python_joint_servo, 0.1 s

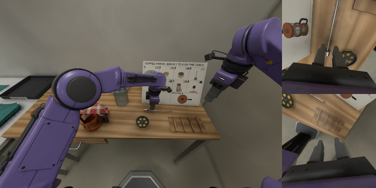R joints 124 67 90 111 0 -152 -102, 400 -292 1121, 0 0 -100, 57 -82 0, 33. L joints 126 -14 43 70 -9 -76 162, 511 -72 912, 0 2 -100, -100 2 0, 24. Torso joints 684. Base. Head 0 45. Camera 131 0 1403, 71 0 -71, 0 -100 0
right.servo_j([2.172, 1.173, 1.577, 1.932, -0.008, -2.661, -1.777])
right.gripper.move(0.033)
left.servo_j([2.207, -0.241, 0.743, 1.219, -0.157, -1.323, 2.827])
left.gripper.move(0.024)
torso.move(0.684)
base.move(0.000, 0.000, 0.000)
head.move(0.001, 0.787)

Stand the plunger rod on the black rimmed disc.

right.servo_j([2.173, 1.173, 1.577, 1.933, -0.008, -2.661, -1.776])
left.servo_j([2.172, -0.274, 0.711, 1.204, -0.170, -1.296, 2.831])
head.move(0.003, 0.786)
